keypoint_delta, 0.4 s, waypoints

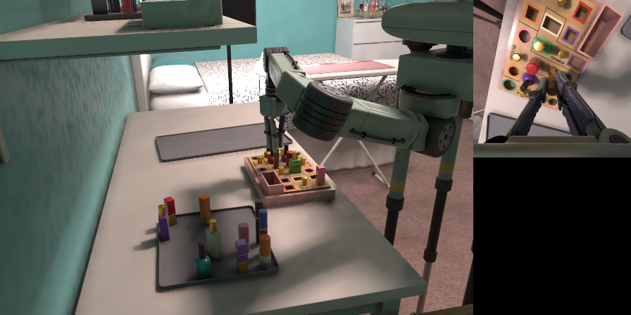R 102 423 1089, 0 100 0, -81 0 -59, 16. Base. Camera 1344, -2 39 92, 100 4 0

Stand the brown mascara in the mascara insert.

R500508500495499496505499504 B500500500
